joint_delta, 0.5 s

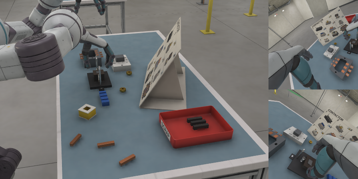R joints 138 4 -91 109 64 -82 87, 591 288 89, 0 1 -100, 93 37 0, 65, tips 22 16 153, 29 101 155, 5 101 154. L joints 24 70 63 116 84 -107 8, 465 627 240, 0 0 -100, -100 0 0, 119, tips 21 14 152, 30 -130 154, 6 -130 154. Torso joints 290. Base. Camera 949 -972 676, -13 86 -49, 99 15 0

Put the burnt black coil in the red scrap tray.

R477499480505469508513501t500500500i500500500m500500500 B500500500
